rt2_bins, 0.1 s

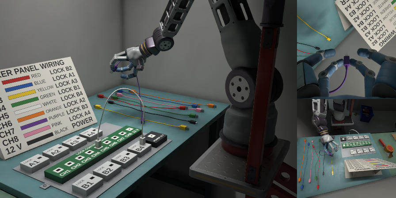R 907 -138 198, 78 24 -58, 26 72 64, 47, tips 18 -31 131, 18 32 130, -18 14 145, -18 -13 145. Base. Camera 50 986 533, 50 -81 -31, -85 -53 1

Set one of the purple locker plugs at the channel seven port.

0 119 136 125 112 128 148 160 128 128 128 128 128 128 128 128 128 128 128 128 128 128 128
